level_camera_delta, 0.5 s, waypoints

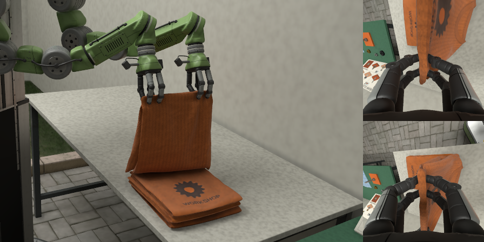R -63 433 1384, 19 93 -32, -48 37 80, 3, tips 18 -11 145, 18 9 144, -18 9 144, -18 -11 145. L 104 432 1484, 19 93 -32, -47 37 80, 4, tips 19 10 145, 18 -10 146, -18 -10 145, -18 9 145. Base. Camera 775, 3 34 94, 100 -8 0

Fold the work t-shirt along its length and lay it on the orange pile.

R499499502500500500497t500521488i500470481m500471483r500532481 L499499503500500500496t500478488i500533480m500533480r500468480 B500501500
